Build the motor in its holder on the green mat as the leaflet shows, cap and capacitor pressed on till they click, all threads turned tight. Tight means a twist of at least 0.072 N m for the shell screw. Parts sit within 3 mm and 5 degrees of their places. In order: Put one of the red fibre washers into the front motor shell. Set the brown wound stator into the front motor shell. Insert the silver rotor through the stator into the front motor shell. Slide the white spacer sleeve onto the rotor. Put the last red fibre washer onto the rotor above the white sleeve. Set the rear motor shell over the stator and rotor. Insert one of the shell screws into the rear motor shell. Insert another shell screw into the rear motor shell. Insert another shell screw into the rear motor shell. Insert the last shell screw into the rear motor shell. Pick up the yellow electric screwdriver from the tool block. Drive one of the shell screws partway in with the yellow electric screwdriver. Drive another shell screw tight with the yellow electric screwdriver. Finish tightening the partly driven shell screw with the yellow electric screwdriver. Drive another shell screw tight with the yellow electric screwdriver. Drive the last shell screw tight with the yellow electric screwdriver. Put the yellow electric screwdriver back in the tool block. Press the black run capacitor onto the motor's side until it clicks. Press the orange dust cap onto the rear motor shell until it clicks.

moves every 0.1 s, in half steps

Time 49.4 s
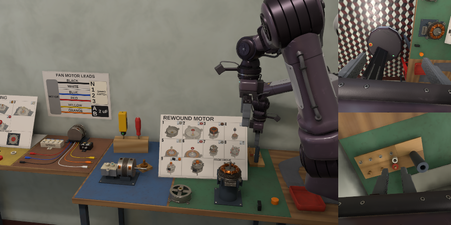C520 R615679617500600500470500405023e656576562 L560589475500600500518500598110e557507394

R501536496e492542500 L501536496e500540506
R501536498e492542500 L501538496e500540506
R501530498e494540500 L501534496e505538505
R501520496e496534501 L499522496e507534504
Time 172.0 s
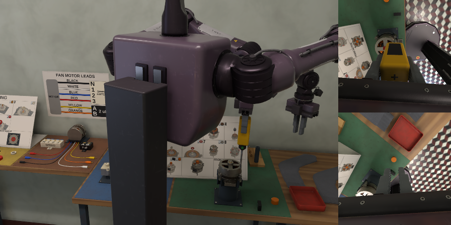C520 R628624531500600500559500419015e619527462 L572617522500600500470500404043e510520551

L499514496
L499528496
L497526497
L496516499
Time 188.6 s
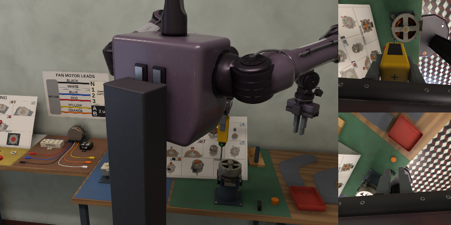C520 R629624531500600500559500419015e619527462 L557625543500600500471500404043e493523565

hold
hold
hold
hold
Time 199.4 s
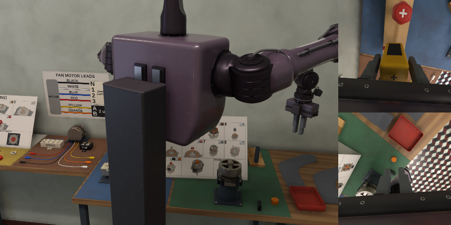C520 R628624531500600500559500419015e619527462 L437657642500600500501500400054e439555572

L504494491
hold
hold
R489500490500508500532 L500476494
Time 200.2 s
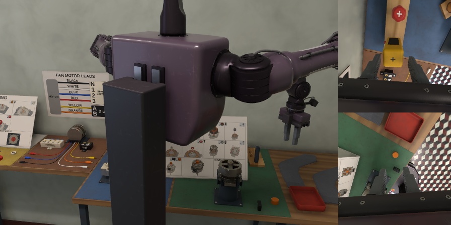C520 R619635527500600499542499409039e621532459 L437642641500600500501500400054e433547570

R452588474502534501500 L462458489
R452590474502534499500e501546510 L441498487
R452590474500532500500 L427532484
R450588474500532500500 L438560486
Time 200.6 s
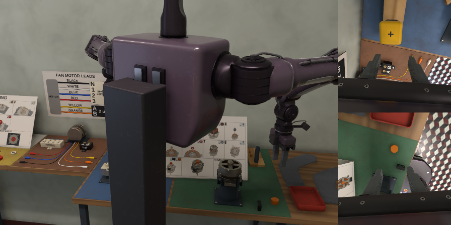C520 R609655521500600500517500401047e622542460 L423644639500600500501500400054e428547568

R450588474500532500500 L464572491
R453590473500532500500 L488562493
R458590474502530499500 L500540494
R460588475502528499500 L503518495
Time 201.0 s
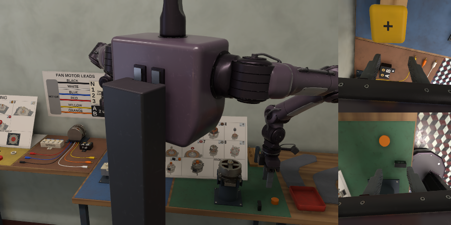C520 R598676516500600500493500400047e620556463 L420656639500600499501499400054e432555569

R465584478501524502500e479554520
R475566484501516502500e480542518
R488546493502506499500
R495524497502502499500
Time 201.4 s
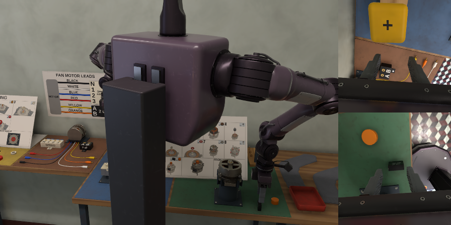C520 R594689514500600500483500401047e617566465 L420657639500600500501500400054e432556569

hold
hold
R501498496
hold
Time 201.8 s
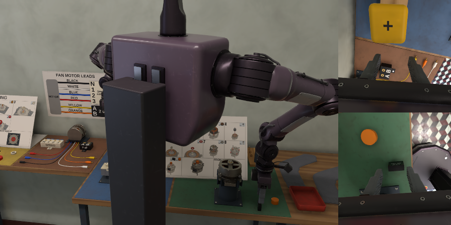C520 R594689514500600500482500402047e616567465 L420657639500600500501500400054e432556569

R498504494
R498510492
R498508492
R499504496
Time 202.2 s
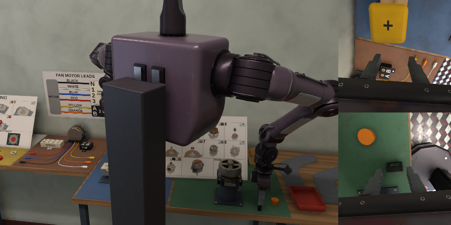C520 R593691513500600500483500402047e616568465 L420657639500600500501500400054e432556569

R501516498
R501528498
R499528496
R499520498
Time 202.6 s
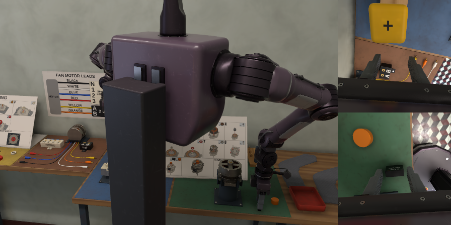C520 R593696513500600500483500402047e614571466 L420657639500600500501500400054e432556569

hold
hold
R499498496500500500460
R501500496500500500460
R501500498500500500460
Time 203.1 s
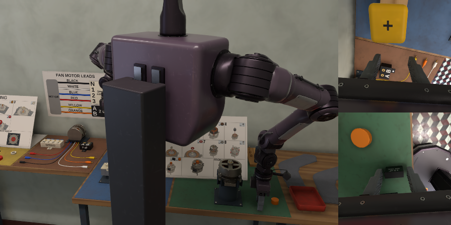C520 R593697513500600500483500402047e614572466 L420657639500600500501500400054e432556569

hold
R499498498500500500464
hold
hold
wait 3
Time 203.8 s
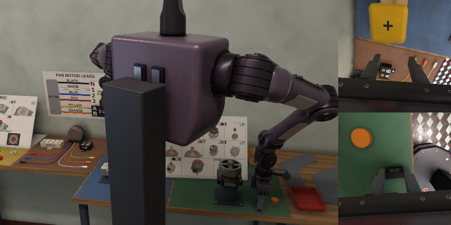C520 R593697513500600500483500402035e614572467 L420657639500600500501500400054e432556569

R499476498
R499450498
R498430494500498500500
R492420492500490500500e520448490
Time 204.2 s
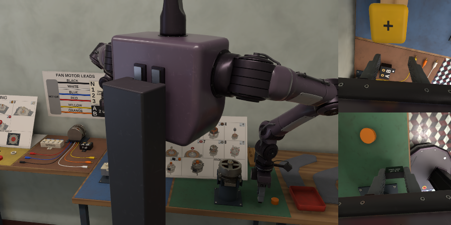C520 R593685513500600500484500401035e617566464 L420657639500600500501500400054e432556569

R477422485500468500500
R463428479500446500500
R454438477500436500500 L500498494
R453446478498432501500
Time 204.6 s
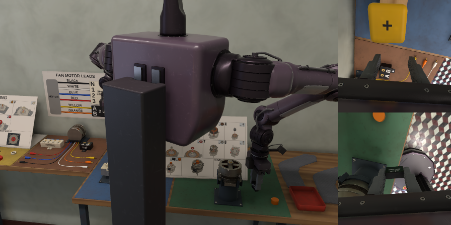C520 R584670509500600500525500403035e620555462 L420657639500600500501500400054e432556569

R452450484498432501500e494464522
R452452490500432500500e489460530
R452452500500430500500e489472528
R455452510500430500500e488486524
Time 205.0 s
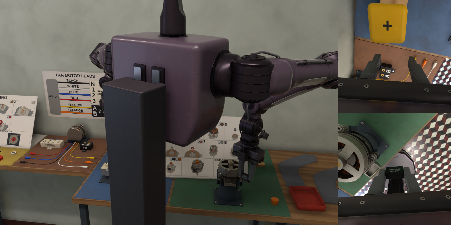C520 R574659508500600500571500430035e619547467 L420657639500600500501500400054e432556569

R458452520500432500500
R458456528500432500500
R457470532500432500500
R462490529500438500500
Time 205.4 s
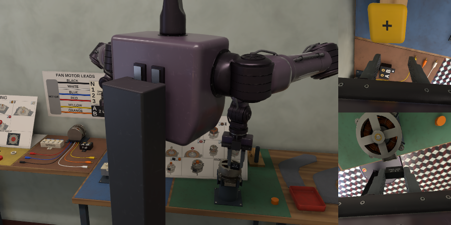C520 R564652515500600500597500475035e614542475 L420657639500600500501500400054e432555569

R477532516500462500500
R493566504501486502500
R501566498
R503548497
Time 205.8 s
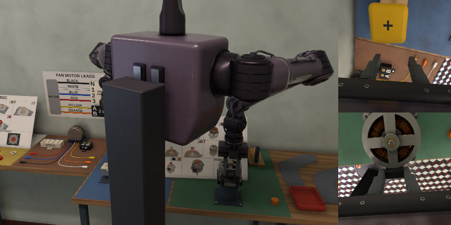C520 R563664517500600499599500487035e610548481 L420657639500600500501500400054e432555569

R501524496
R499506496
hold
hold
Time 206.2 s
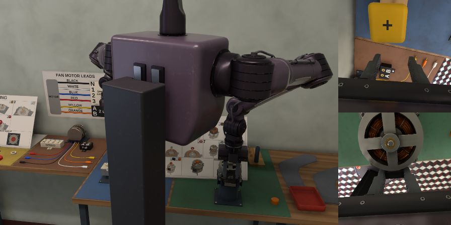C520 R562666517500600500599500487035e610551481 L420657639500600500501500400054e432555569

R499506498502502499500
R499512498502504499500
R499510498500504500500e490504511
R501508498
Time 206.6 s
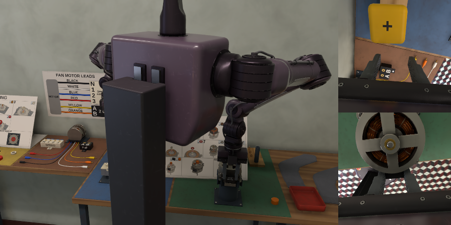C520 R562668517500600500599500484035e609552482 L420657639500600500501500400054e432555569

R501506498
R501506498
R499510498
R499510498
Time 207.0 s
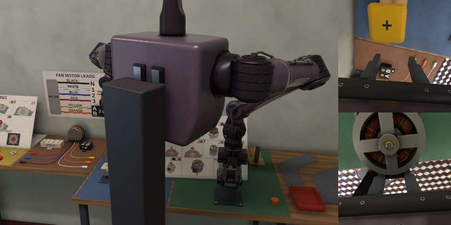C520 R562669517500600500599500484035e609552482 L420656639500600500501500400054e432555569

R499512498
R499514498
R499516498
R499518498
